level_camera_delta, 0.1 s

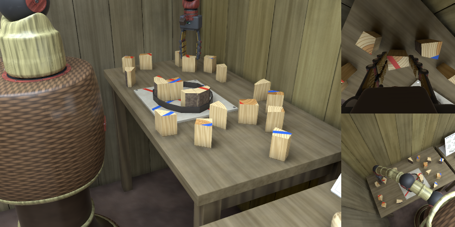R 88 417 1462, 1 100 0, 89 -1 -45, 59. Base. Camera 497, -1 44 90, 100 1 0

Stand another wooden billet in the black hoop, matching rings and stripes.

R500484498500500500495 B500500500
